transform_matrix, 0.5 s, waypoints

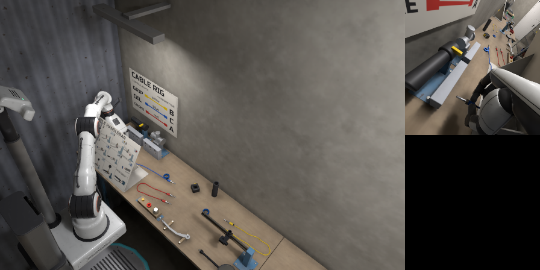R 546 425 58, 4 17 -98, -1 -98 -17, 0, tips 25 53 154, 27 79 156, 9 64 89, -14 61 79, -32 59 72. Base. Camera -222 -851 1439, 58 46 -68, 67 -74 8
matrix: 0.999 -0.010 0.044 0.546 -0.017 -0.985 0.173 0.425 0.041 -0.174 -0.984 0.058; gripper: 0.000; thumb: 0.025 0.053 0.154; index: 0.027 0.079 0.156; middle: 0.009 0.064 0.089; ring: -0.014 0.061 0.079; little: -0.032 0.059 0.072
base: 0.000 0.000 0.000

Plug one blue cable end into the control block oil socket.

matrix: 0.996 -0.039 0.079 0.550 -0.054 -0.978 0.201 0.436 0.069 -0.204 -0.976 0.036; gripper: 0.001; thumb: 0.028 0.071 0.146; index: 0.030 0.060 0.144; ring: -0.015 0.061 0.079; little: -0.031 0.059 0.072
